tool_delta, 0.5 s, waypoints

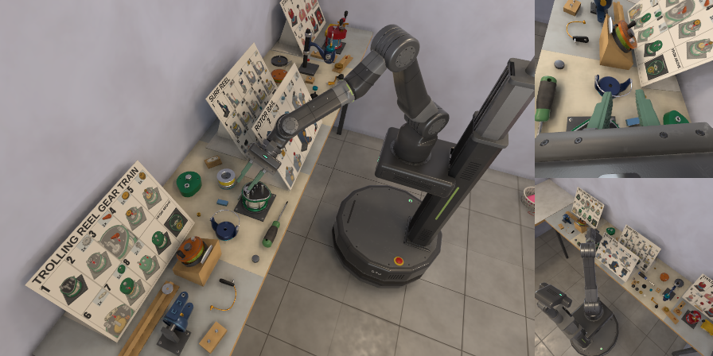R -68 854 683, -60 57 -57, -80 -46 38, 32. Base. Camera 1822, 0 77 64, 100 0 0

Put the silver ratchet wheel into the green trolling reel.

R481510501549474450500 B500500500
